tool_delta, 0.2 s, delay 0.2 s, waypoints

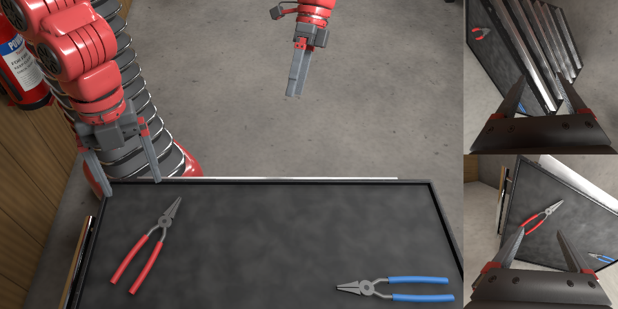R -177 487 323, 8 98 -21, 95 -1 31, 70. L 125 545 596, -20 81 -56, 39 59 71, 64. Camera 745, -2 79 61, 100 3 0

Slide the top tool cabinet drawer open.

R488502516503495517500 L506486541519486490500
